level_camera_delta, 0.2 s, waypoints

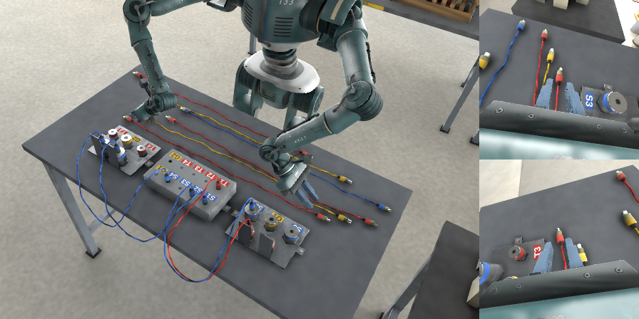R -356 1006 1123, -64 64 42, 56 0 83, 26. L 253 1011 739, 64 65 -42, -55 1 -83, 26. Base. Camera 1069, 2 74 67, 100 -3 0

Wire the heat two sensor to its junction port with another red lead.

R497502502501499501500 L501503500499501499500 B500500500
